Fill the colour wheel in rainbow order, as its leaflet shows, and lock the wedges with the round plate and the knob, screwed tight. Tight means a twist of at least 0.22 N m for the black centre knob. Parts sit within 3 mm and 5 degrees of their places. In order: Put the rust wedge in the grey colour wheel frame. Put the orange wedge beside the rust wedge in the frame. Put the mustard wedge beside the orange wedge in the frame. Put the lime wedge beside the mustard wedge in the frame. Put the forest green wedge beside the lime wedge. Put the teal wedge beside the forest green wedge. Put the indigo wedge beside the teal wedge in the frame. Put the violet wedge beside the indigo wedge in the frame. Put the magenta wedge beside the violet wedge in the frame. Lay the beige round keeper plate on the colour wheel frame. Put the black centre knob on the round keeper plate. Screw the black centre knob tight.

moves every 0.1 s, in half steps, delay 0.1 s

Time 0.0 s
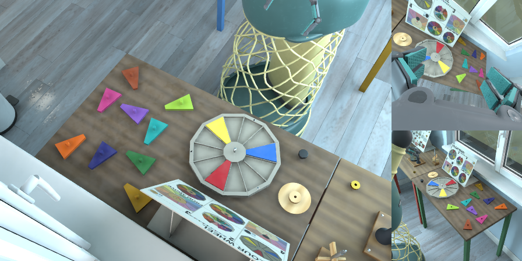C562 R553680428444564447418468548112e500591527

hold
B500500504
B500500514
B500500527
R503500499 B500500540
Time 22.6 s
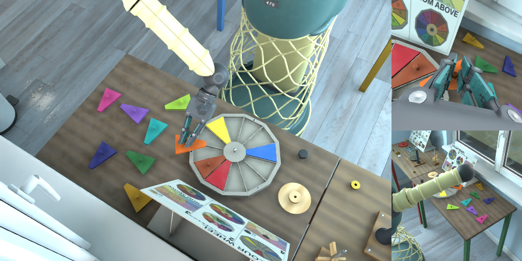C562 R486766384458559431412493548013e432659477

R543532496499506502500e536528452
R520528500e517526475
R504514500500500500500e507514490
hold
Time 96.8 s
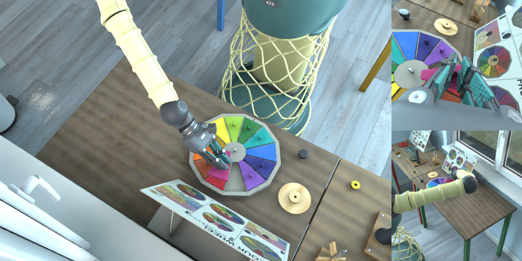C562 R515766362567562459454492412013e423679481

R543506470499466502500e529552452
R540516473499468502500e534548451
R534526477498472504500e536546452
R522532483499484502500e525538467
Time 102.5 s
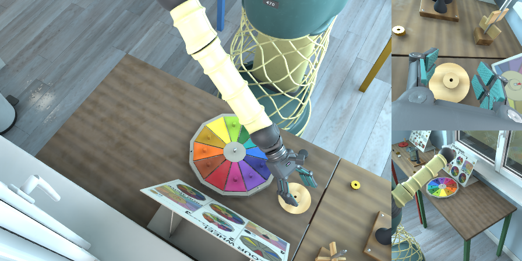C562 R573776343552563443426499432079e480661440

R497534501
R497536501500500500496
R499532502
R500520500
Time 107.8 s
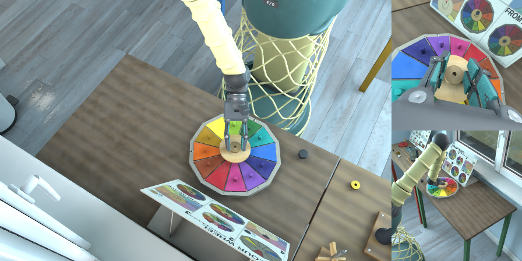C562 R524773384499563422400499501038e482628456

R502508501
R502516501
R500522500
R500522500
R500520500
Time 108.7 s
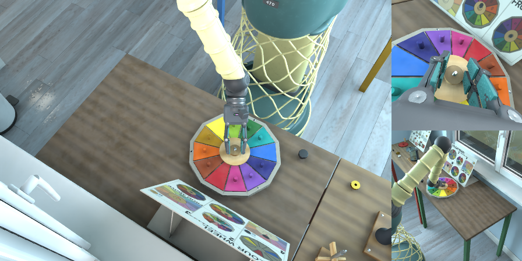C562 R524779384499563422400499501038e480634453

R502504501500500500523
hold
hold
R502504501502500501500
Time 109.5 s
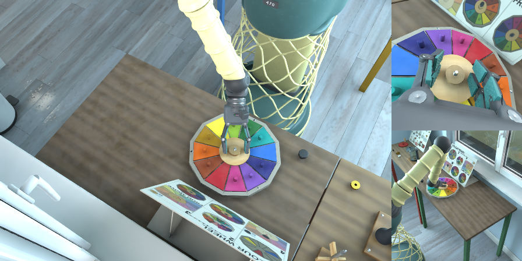C562 R524779384499563423400499501061e481634453

R500488500
R500470500
R504456500502492501500
R512454498504478500500e484456537
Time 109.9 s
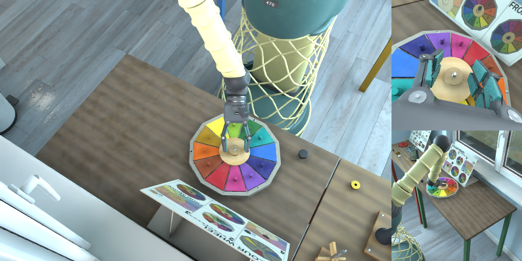C562 R524774384500564423400499499061e480630456

R515464495506468500500
R517482496506464500500
R519494495506462500500
R521498496508462501500
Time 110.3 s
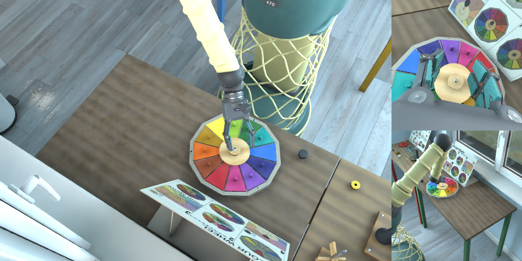C562 R528769383516567427403499477061e475626461

R520500498508462501500
R522500499507462503500
R520502498507462503500
R520502498506462502500
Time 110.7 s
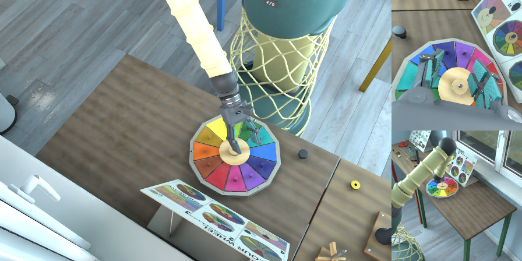C562 R532769383534571439413499451061e466629465

R520502498506462502500
R520502498507462505500
R522500499507462505500
R524502499505464504500
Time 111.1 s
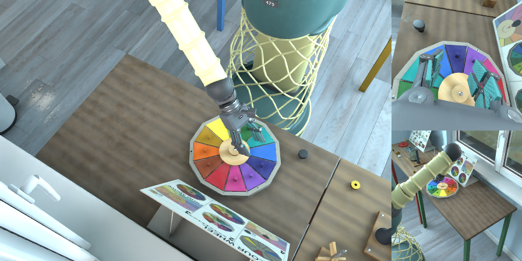C562 R537769382547575454431499428061e457635466

R520502500505464504503
R522502500505462504500e472546495
R522500499504462506500e477546492
R524502499504464506500e486542487
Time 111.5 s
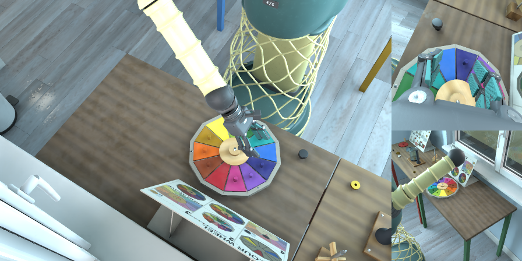C562 R542770382555579471453500411064e451644466

R523502501504464506500e494538484
R522500500501464507500e499536482
R522502500501462507500e507532479
R523502503501462507500e512528477
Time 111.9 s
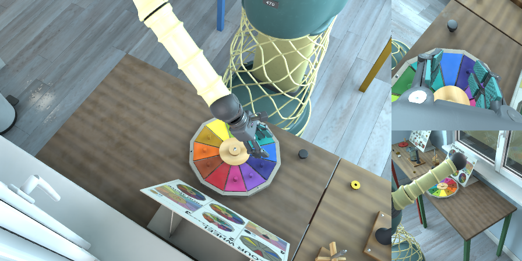C562 R546770382556582488480500402064e449652463

R523502503501464507500
R521500502501464507500
R523502503500464506500
R523502503499462508500
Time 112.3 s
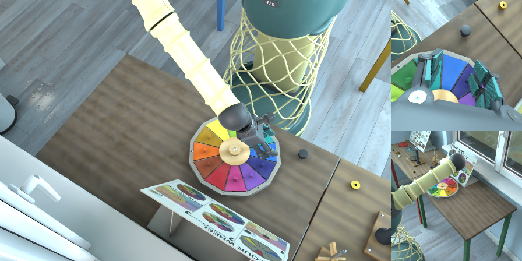C562 R551770383553585505508501400064e453657457

R521502502499462508500e529518473
R523502503499464508500
R519502506498464506500
R520500504498462506500
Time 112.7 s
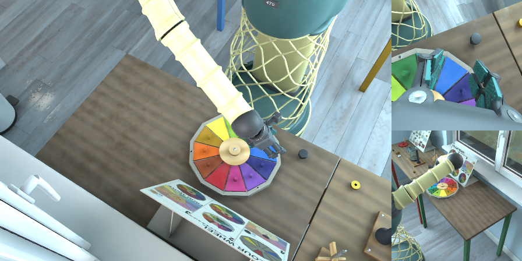C562 R556771384544588519539501408064e461661451

R520502504497464507503
R520502504497464507500e535506478
R518502503495464507500e533508479
R518502503495462507500e535506480
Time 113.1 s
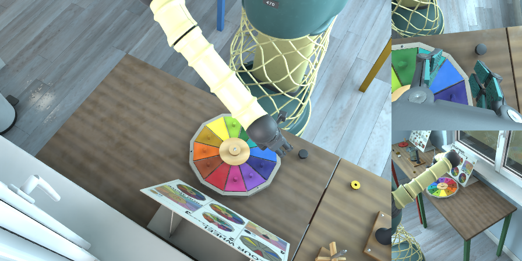C562 R559771385534590527560501420067e466662447

R517502505495462507500
R517502505496464505500
R516500503494464504500
R516502504494462504500e532502485
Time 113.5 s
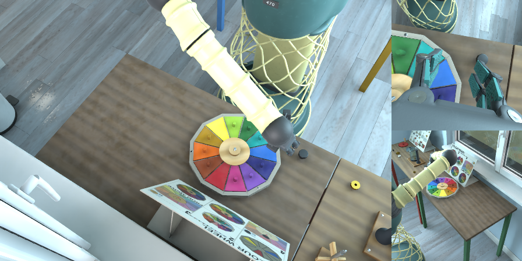C562 R563771385522592532580501440067e474663443

R516502504494462504500e530502486
R516502503494464504500e529500488
R516500503492464503500e529498488
R516502504492464503500e525498491
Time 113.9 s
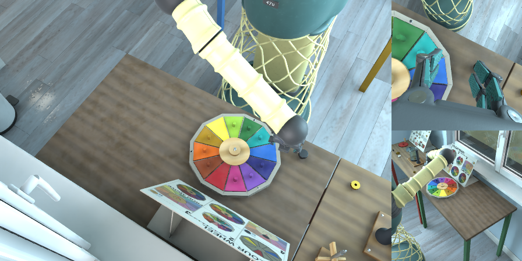C562 R566772386511594532594501465067e480663440

R513502501492464503500e523496492
R513502501493464501500e523498492
R514502502493462501500e519496495
R514502502493464501500e518500494
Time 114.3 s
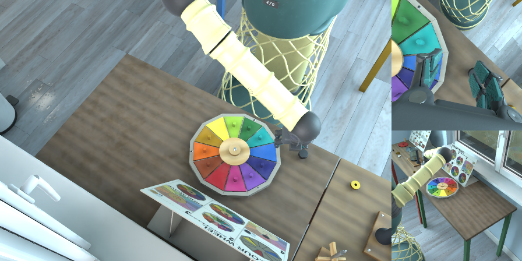C562 R569772386501596529600501492067e485663438

R513500501492464499503
R513502501492462499503
R513502499492462499500
R513502499492464499500e510498498
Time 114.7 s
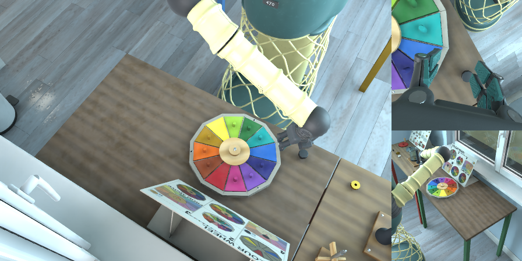C562 R572773386494597523598501521070e489662437

R512500498492464499500e505502498
R512500498494464498500
R512502498494464498500
R512502497493462495500
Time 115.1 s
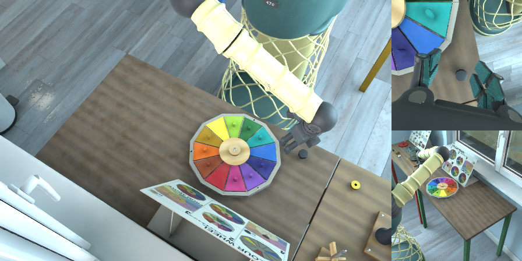C562 R574773386490598516588501547070e491662436

R513502495493462495500e496504500
R512500497493464495500e496508498
R512502497493464495500e496508498
R513502495493464495500e496510498
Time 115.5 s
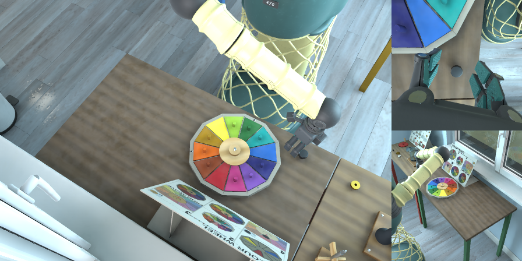C562 R577773385490599509572501570070e491663436

R513502495496464494500e494514498
R513500495496464494500e494514498
R512502492496464494500
R514502493496464494500
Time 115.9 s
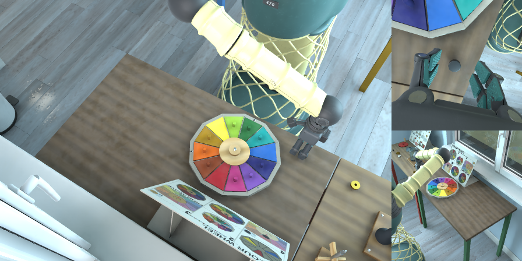C562 R580774383493600504549501587070e490665436

R514504493496466494500
R514510493497468492500e493522497
R511514494498474495500e491528496
R506518496499484497500e498524495
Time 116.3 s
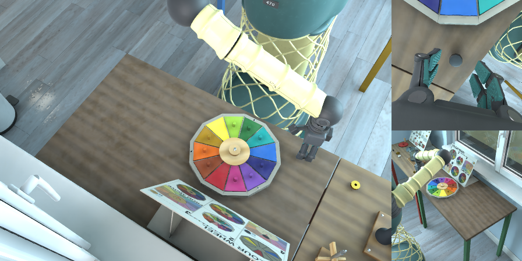C562 R583776382497600500526500597070e489669435

R503518499499492497500e499512497
Re498506499
R500500500
hold
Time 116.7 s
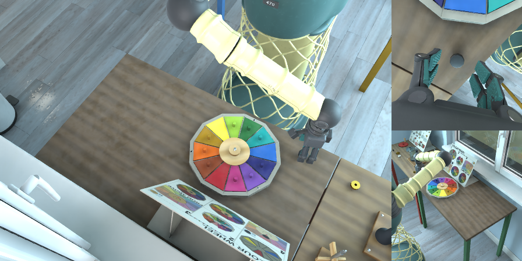C562 R583778381498600500520500598070e488672435

hold
R500512500500500500491
R499526502502500501483
R499534502
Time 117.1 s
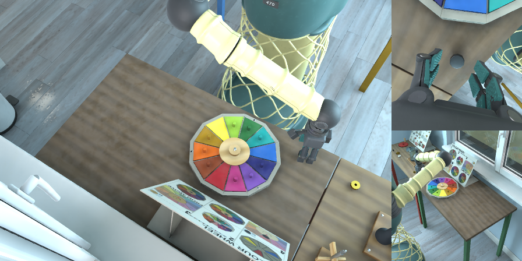C562 R583781382498600500520500598052e489674434

R499536502
R499530502e502518496
R500520500e499516497
R500508500
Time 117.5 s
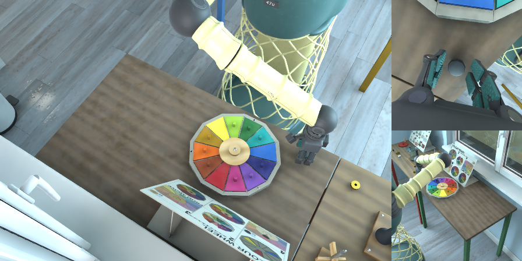C562 R583787381498600501520500598053e489677433

R502502501498500499497
R502500501500500500460
R500500500500500500460
R500500500500500500463
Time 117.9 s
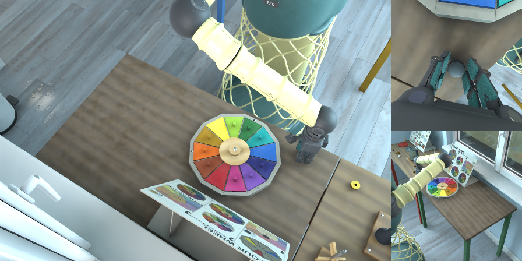C562 R583788382498600501520500598031e490677433

hold
R500498500
R500482500
R497460501
R488436502500498500500e481462514
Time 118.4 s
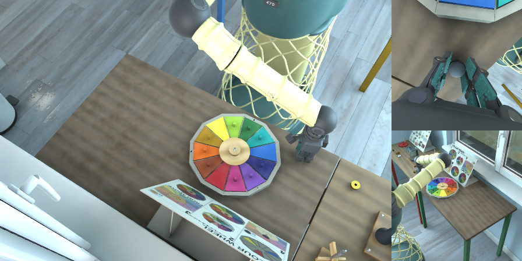C562 R583786381498600500520500598030e489676433

R476422501500494500500e468462519
R444436500500486500500e445468527
R417456502500478500500e427478534
R401478504502476501500e419490537
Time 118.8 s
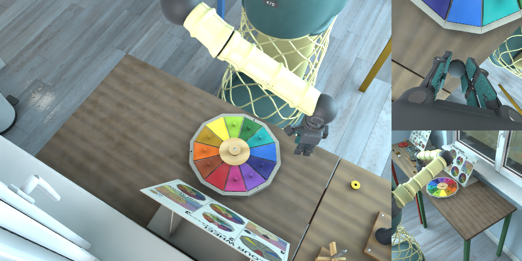C562 R577772382498600500515501599030e482668438

R396492504502474501500e417496541
R394500503500472500500e419502542
R394502505500474500500e423506543
R394500503500474500500e427504545
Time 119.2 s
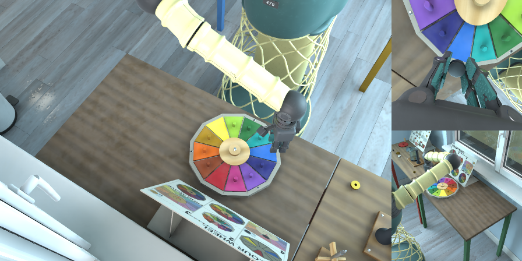C562 R555769383499600500495500600030e464667447

R398502505502474501500e434506544
R407504504501476503500e438508543
R419508502499480502500e449510537
R443510502500486500500e465508526
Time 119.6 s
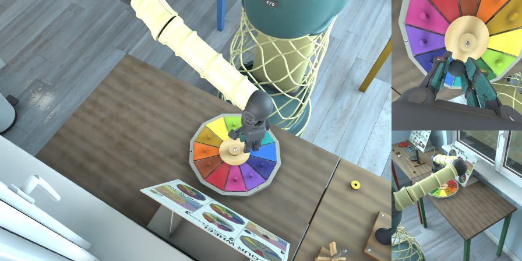C562 R533769384499600501476499597030e449669457

R467512501500492500500e481508514
R487508501
hold
hold
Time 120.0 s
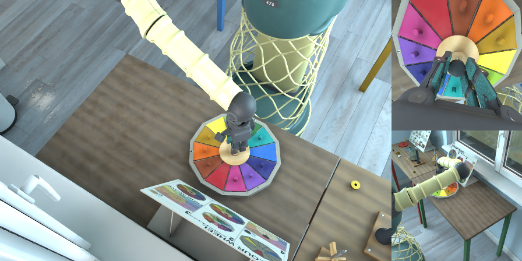C562 R524772384499600500469499595030e443670461

hold
R499504502502498501500
R499508502502496501500
R500510500
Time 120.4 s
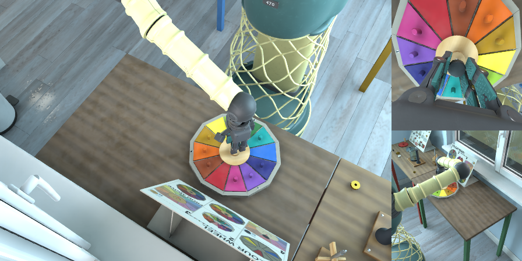C562 R524772384498600501467498595030e443671460

R501508498
R500506500
R502504501
R502504501
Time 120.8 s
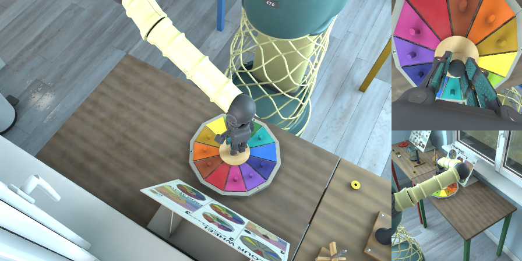C562 R524774384498600501467498594030e444671460

R500506500
hold
hold
hold
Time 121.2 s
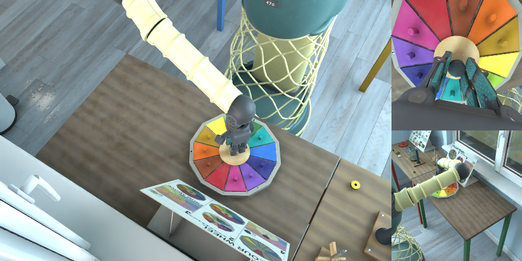C562 R524775384498600501467499594030e444672460

R500500500
R500504500
R500506500
R500506500500508500500
R500504500500542500500e500498500
R500504500499580502500e505492498
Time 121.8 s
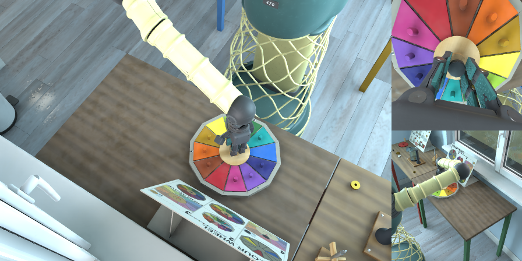C562 R524775384498600501469499595030e444672459

R500504500499598502500
R500504500500602500500e510482498
R500504500500602500500e507484499
R500504500500600500500e512478497
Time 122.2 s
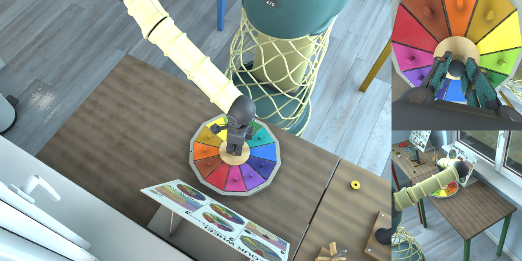C562 R524775384498600501535500594030e446669459

R502504501500600500500e512478497
R502504501499602502500e512480497
R502504501500600500500
R502504501500600500500e519474495
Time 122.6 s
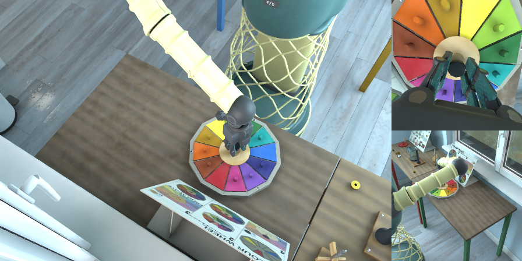C562 R523776384498600501590501544030e448664459

R502504501499602502500e519474495
R504504502500602500500
R504504502500600500500e525470493
R504504502502600501500
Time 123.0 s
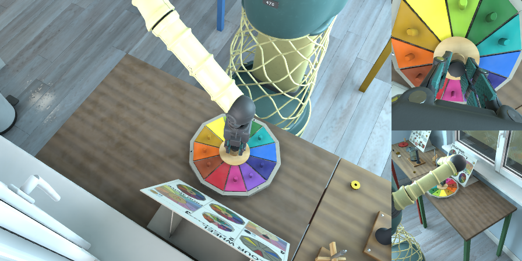C562 R523776384498600500595501470030e452658458

R504504500500600500500e526472494
R504504500500600500500
R504504500500600500500e531468494
R506504500500602500500
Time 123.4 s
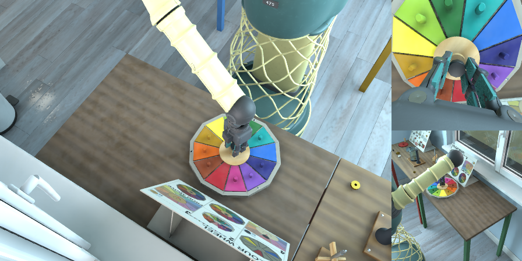C562 R523776384498600500549501413030e458651457

R506504500500600500500e538466492
R506504500500594500500
R506504500500560500500
hold
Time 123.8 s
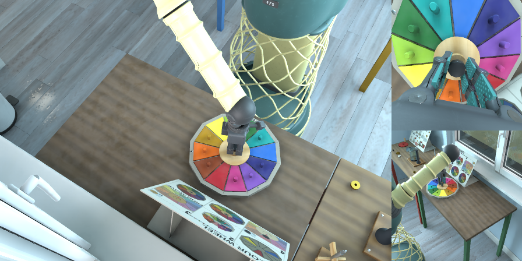C562 R523776384498600501471500404030e467642455

hold
hold
R504504500501500498517
hold
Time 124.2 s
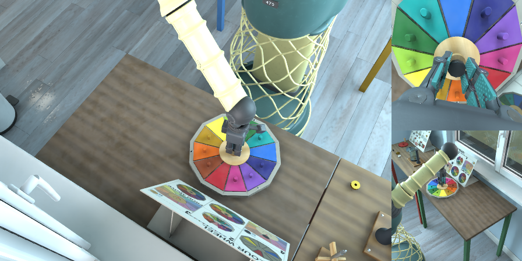C562 R523776384498600501468500405030e467641455

hold
hold
R500498500500476500500e486512503
R500498500500432500500e467528506
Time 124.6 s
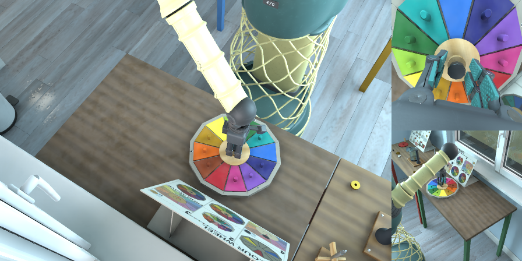C562 R524776384498600501468500405047e467642455

R497500501500404500500e458538506
R497502501500396500500e458540506
R500500500500394500500
R502500501500392500500e468538504
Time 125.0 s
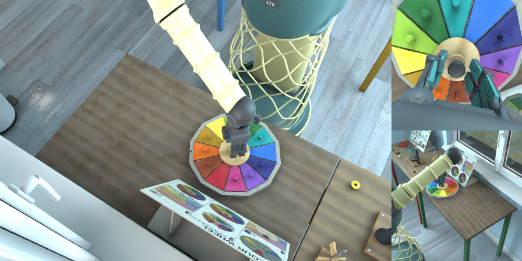C562 R523776384498600501530501405047e459649456

R500500500500394500500
R500502500500394500500e472536505
R500500500500394500500
R500500500500398500500e479532504
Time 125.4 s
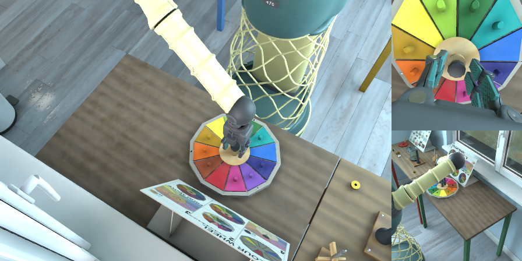C562 R524776384498600501594502466047e452658458

R500498500500400500500
R499502502500400500500e481530505
R500500500500400500500
R500502500500398500500e486526503
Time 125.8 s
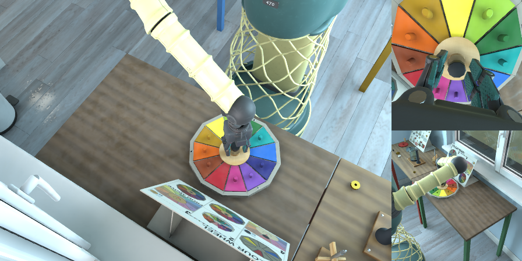C562 R523776384498600500595502532047e449663458

R501498498500398500500e486526503
R500500500500398500500e486526503
R500500500500398500500e488522503
R499500502500400500500
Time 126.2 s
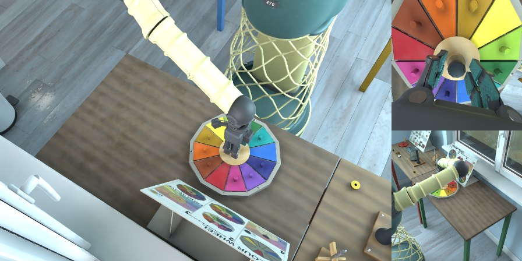C562 R524776384498600501546500589047e445669459

R502500501500400500500e490522502
R502498501500398500500
R500502500500400500500e493518501
R500500500500400500500e493520501
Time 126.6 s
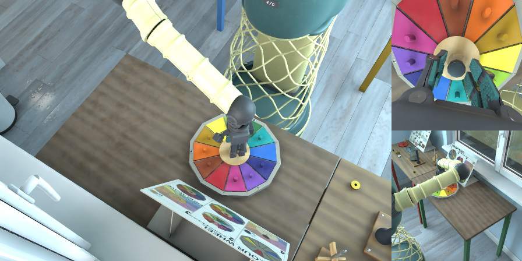C562 R523776384498600501471499596047e444673460

R500500500500400500500e493520501
R498500499500398500500e492516503
R500500500500398500500e492516503
R500500500500398500500
